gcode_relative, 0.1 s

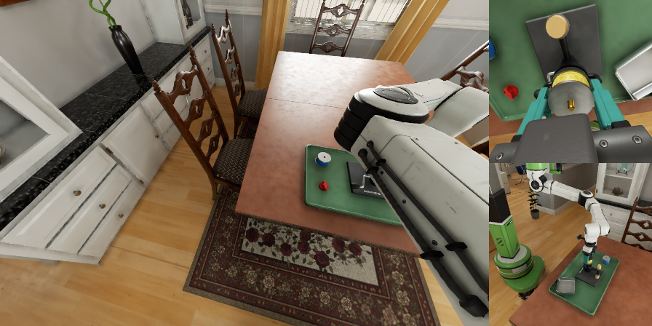R 767 -371 174, 0 0 -100, -38 -93 0, 57. Base. Camera 514 185 633, 58 -8 -81, -13 -99 0

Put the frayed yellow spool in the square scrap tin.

G91 G1 X0.1 Y0.0 Z6.0 A0.0 B0.0 C0.0 S45.5
